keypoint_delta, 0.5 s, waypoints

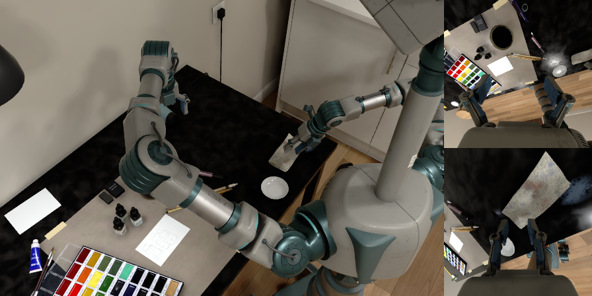R 254 1120 926, -42 90 9, 90 41 17, 38. L -151 842 807, 0 100 0, 88 0 47, 96. Camera 1197, 0 77 64, 100 0 0

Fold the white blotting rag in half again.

R444484509559533450555506502 L500500500500500500500500500
